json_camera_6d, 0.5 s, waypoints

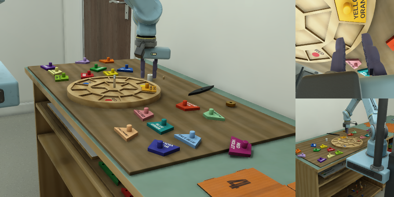R -10 -79 1138, -4 95 31, 100 3 4, 25. Base. Camera 1126, 4 -95 -31
{"arm": {"position": [-0.010, -0.079, 1.138], "rotation": [-0.030, -0.310, 0.950, 0.999, 0.030, 0.041], "gripper": 0.025}, "base": [0.000, 0.000, 0.000]}

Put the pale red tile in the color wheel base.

{"arm": {"position": [-0.011, -0.052, 1.047], "rotation": [0.617, -0.221, 0.756, 0.786, 0.220, -0.577], "gripper": 0.025}, "base": [0.000, 0.000, 0.000]}
